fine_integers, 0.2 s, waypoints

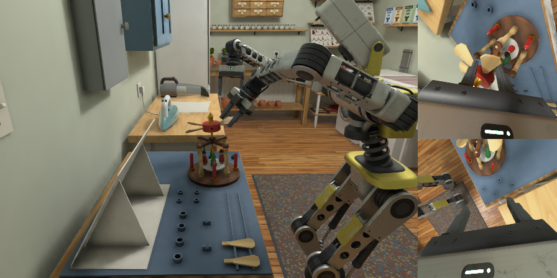R 492 -274 298, 9 33 -94, 97 -26 0, 83. L 520 -79 231, 58 -9 -81, -53 71 -46, 41. Base. Camera 601 1005 562, -1 -94 -35, -100 1 0
49167,-27395,29777,-22997,-17683,-4043,8298,51960,-7871,23108,-9386,23855,-4191,4062,0,0,0

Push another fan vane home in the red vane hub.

49144,-27368,29768,-22997,-17684,-4044,8298,51034,-7568,24271,-9363,23868,-4201,4062,18,1,0
